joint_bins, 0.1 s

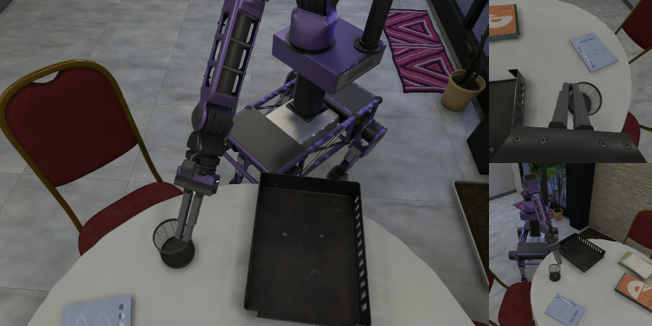R joints -16 48 7 88 124 3 47, 699 283 138, 64 35 -69, 48 -88 0, 7. Torso joints 85. Camera 805 605 799, -39 -46 -80, -76 65 0

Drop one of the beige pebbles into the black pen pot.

128 130 124 128 129 133 128 0 128
